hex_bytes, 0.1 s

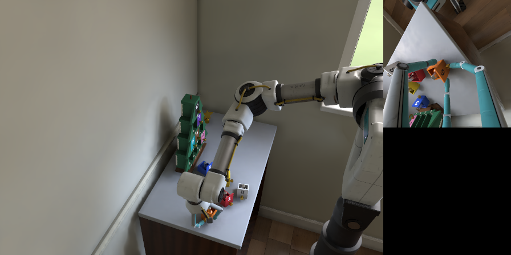R 35 1101 777, 16 95 26, -99 16 4, 47, tips 0 -37 200, 13 8 200, -33 19 200. Base. Camera 1912, -1 64 77, 100 1 0

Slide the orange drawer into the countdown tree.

800800800800800800BA5800800800800800800800800800800800800
